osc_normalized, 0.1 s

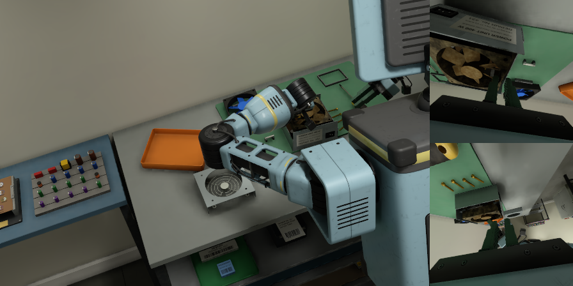R 480 -42 153, 1 81 -59, -100 2 1, 14. L 556 156 102, 50 -2 -86, 3 100 0, 15. Base. Camera -572 575 1235, 69 -10 -71, -26 -96 -13

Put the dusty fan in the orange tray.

[0.000, 0.000, 0.000, 0.000, 0.000, 0.000, 0.74, 0.001, -0.001, -0.016, 0.000, 0.000, 0.000, 0.73, 0.000, 0.000, 0.000]
